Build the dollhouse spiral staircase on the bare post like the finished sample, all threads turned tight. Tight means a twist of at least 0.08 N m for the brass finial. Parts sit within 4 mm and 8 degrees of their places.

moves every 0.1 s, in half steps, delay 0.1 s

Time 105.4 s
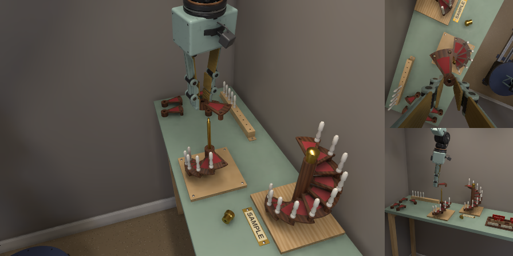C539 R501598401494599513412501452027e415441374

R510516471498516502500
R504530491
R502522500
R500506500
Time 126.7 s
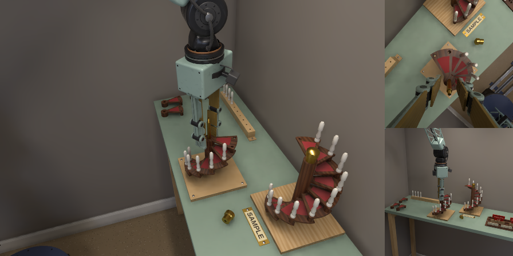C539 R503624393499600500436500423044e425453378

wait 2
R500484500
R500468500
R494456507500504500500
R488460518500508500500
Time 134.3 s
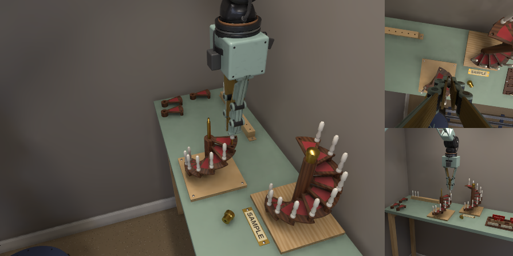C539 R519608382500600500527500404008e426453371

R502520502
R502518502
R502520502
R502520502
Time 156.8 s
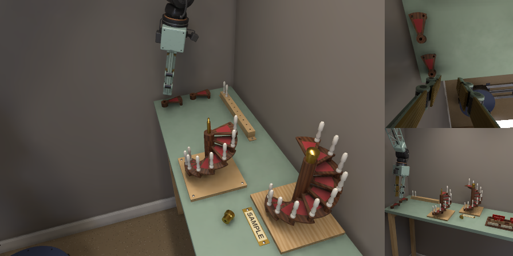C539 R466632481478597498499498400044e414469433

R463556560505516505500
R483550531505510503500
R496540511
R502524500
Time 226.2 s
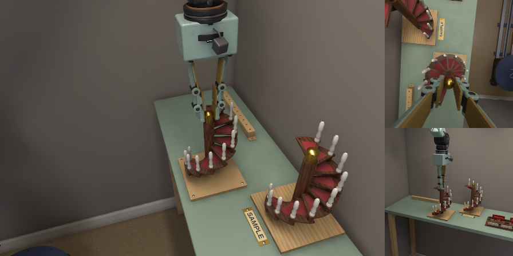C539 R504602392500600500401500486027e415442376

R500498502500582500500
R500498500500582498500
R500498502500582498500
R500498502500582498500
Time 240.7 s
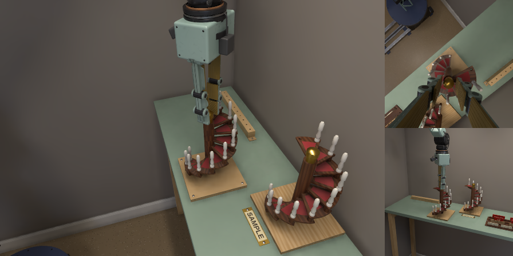C539 R504602392500600500555500584038e415442376

hold
hold
hold
hold
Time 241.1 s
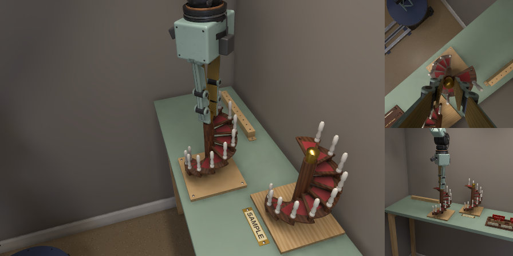C539 R504602392500600500555500584026e415442376

hold
R502498500500520500500
R502498500500550500500
R502498500500574500500
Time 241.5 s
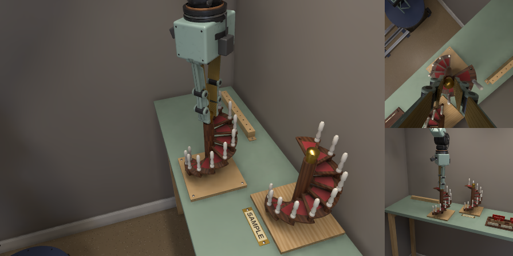C539 R504602392500600500563500578026e415442376

R502498500500582500500
R500498500500584500500
R500498500500584500500
R500498500500584500500
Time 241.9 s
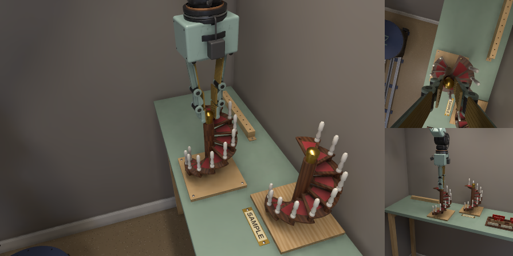C539 R504602392500600500596500530026e415442376

R500498500500582500500
R500498500500582500500
R500498500500582500500
R500498500500582500500
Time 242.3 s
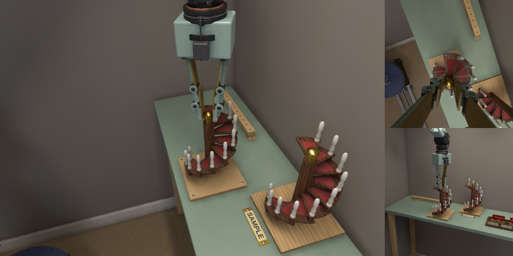C539 R504602392500600500595500470026e415442376

R500498500500582500500
R500498500500582500500
R500498502500582500500
R500498502500584500500
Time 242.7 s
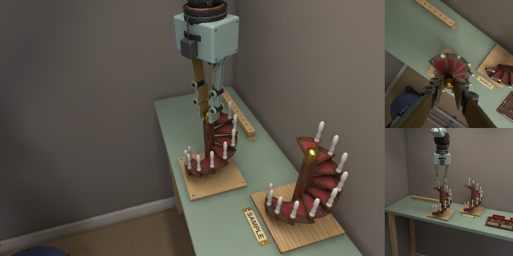C539 R504602392500600500562500421026e415442376

R500498500500584500500
R500498500500584500500
R500498500500582500500
R500498502500584500500
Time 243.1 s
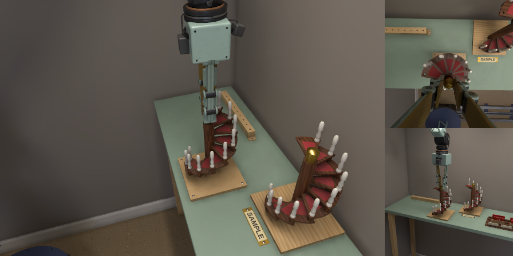C539 R504602392500600500506500400026e415442376

R500498502500584500500
R500498502500584500500
R500498502500584500500
R500498502500584500500
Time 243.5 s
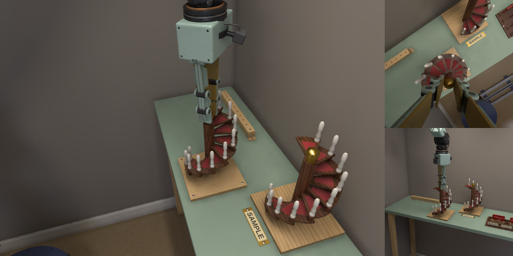C539 R504602392500600500449500414027e415442376

R500500502500584500500
R500500500500584500500
R500500500502584498500
R500500500502584498500
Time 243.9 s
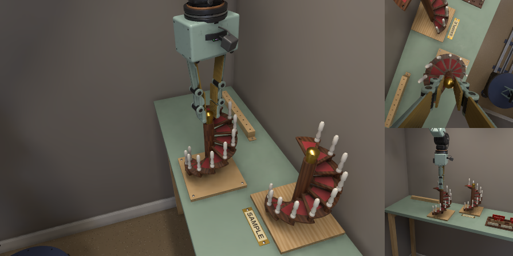C539 R504602392500600499409499458027e415442376

R500500500500584500500
R502500500500584502500
R500500500500584500500
R500500500500584498500
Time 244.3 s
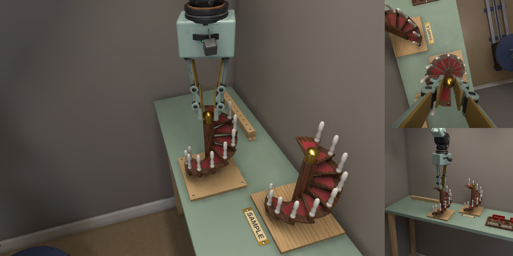C539 R504602392499600500403499525027e416442376

R500500500500584498500
R500500500500584502500
R500498500500584502500
R500498500500584500500
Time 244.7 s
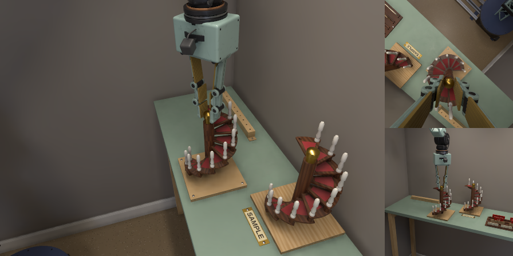C539 R504602392499600500429500570027e415442376

R500500500498570498500
R498500500500538500500
R500500500500512500500
R500498500
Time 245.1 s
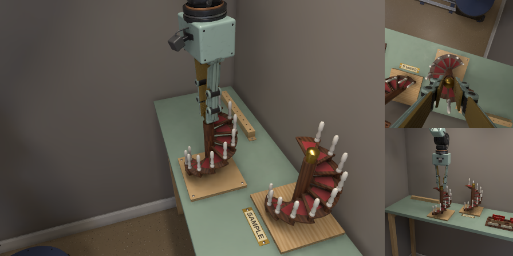C539 R504602392500600500461500592026e415442376

hold
R500498500500500500511
hold
hold
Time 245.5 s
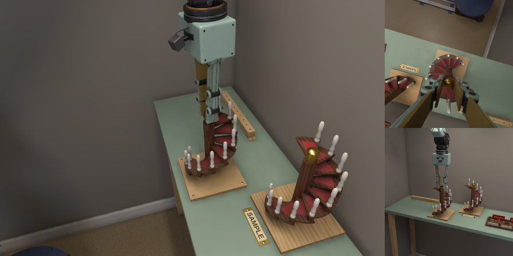C539 R504602392500600500461500592034e415442376

hold
R500494500
R500478500
R498460502500496500500
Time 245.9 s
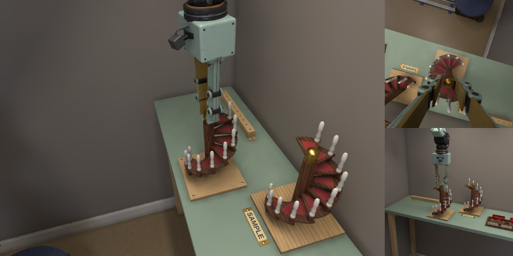C539 R504600392500600500461500592038e414441376

R497448504500486500500
R496454509500468500500
R493470515500446502500
R492488519500430502500
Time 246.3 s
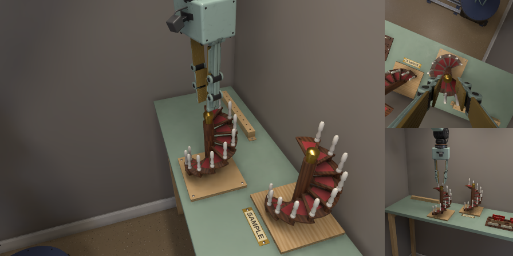C539 R504591393501600500446500584038e411437376

R492500521500422502500
R490502520500420500500
R489504522500420500500
R489504522500422500500
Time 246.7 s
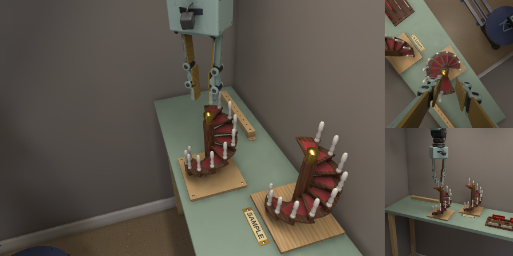C539 R501591398500600500406501535038e409436379

R491506523500422502500
R492506521500420502500
R494508521502420500500
R491510523502422500500
